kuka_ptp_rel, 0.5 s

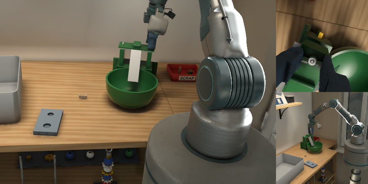R joints -21 43 83 1 53 -82, 623 230 201, 0 1 -100, -98 -22 0, 33. Torso joints 310. Base. Camera -701 149 741, 86 8 -50, 14 -99 9

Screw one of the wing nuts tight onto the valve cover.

PTP_REL {A1 -0.61, A2 0.40, A3 -0.75, A4 -0.28, A5 0.30, A6 22.93}
GRIP(24.6)
